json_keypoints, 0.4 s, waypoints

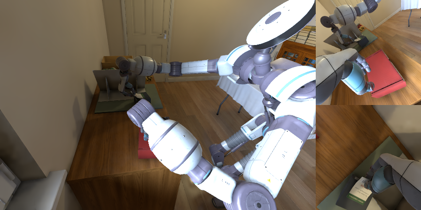R 789 -385 126, -60 -22 -77, 75 19 -64, 0, tips 22 48 153, 30 63 154, 6 65 154. L 719 88 160, 0 0 -100, 0 100 0, 37, tips 21 -29 153, 30 -87 155, 6 -87 154. Base. Camera 752 654 726, -13 -82 -56, -99 13 4
{"right": {"points": [861.1, -358.9, 218.6, 781.7, -387.2, 132.7, 796.7, -383.5, 119.9], "thumb": [21.6, 48.1, 152.6], "index": [30.3, 63.4, 153.8], "middle": [6.2, 64.6, 153.8]}, "left": {"points": [718.3, 87.5, 280.1, 718.9, 116.0, 160.2, 718.8, 59.2, 160.1], "thumb": [21.5, -29.4, 153.0], "index": [29.7, -86.5, 154.5], "middle": [6.0, -86.7, 154.5]}, "base": [0.0, 0.0, 0.000]}

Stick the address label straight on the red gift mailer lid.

{"right": {"points": [857.6, -361.0, 314.7, 796.2, -384.3, 213.8, 813.2, -379.7, 204.3], "thumb": [23.4, 63.6, 147.1], "index": [29.6, 54.6, 150.2], "middle": [6.6, 60.1, 151.4]}, "left": {"points": [717.9, 87.3, 280.4, 718.5, 115.3, 160.5, 718.4, 59.6, 160.4], "thumb": [21.6, -29.4, 153.0], "index": [29.7, -86.6, 154.5], "middle": [6.0, -86.0, 154.5]}, "base": [0.1, 0.0, 0.000]}
